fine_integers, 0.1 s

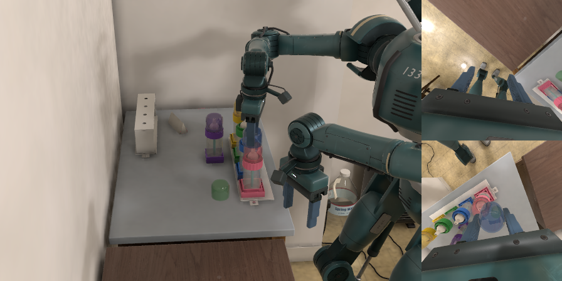R 436 -136 209, 0 0 -100, 49 87 0, 49. L 436 183 192, -1 0 -100, 26 -96 0, 72. Base. Camera 893 1082 962, -23 -83 -51, -96 27 0
43582,-13598,20928,7883,30401,64,4934,43642,18327,19223,-31117,-4158,82,7236,0,0,0

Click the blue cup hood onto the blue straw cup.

41859,-19787,21328,7899,30457,12,4475,43666,18300,19246,-31107,-4155,74,7236,2,3,1
